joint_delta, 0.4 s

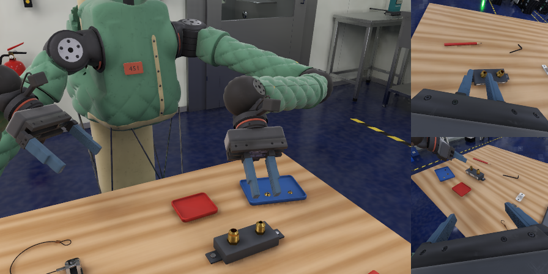R joints 21 47 12 129 -110 84 -13, 675 -400 128, 71 44 -55, 63 -75 21, 110. L joints 79 20 -74 96 39 -67 -127, 920 -136 87, 74 -34 -58, -41 -91 1, 29. Torso joints 443. Camera 1302 -540 461, -74 52 -44, 57 82 1

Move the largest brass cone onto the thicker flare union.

R500500500500500500500500 L505479495475500504493497
